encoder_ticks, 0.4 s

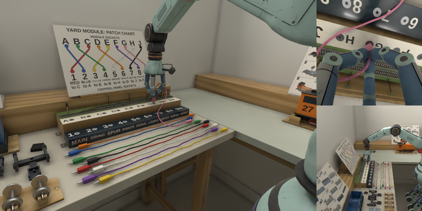R joints 10 47 65 1 59 -87, 613 -107 104, 1 0 -100, 24 97 0, 3, tips 0 -10 145, 8 5 145, -9 5 145. Torso joints 271. Base. Camera -39 349 326, 76 -56 -33, -58 -81 4
2157,2587,2787,2064,2720,1063,3,0,-10,145,8,5,145,-9,5,145,271,0,0,2048

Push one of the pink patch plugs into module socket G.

2157,2600,2791,2064,2707,1064,0,0,0,141,-1,-1,138,4,-2,138,271,0,0,2048
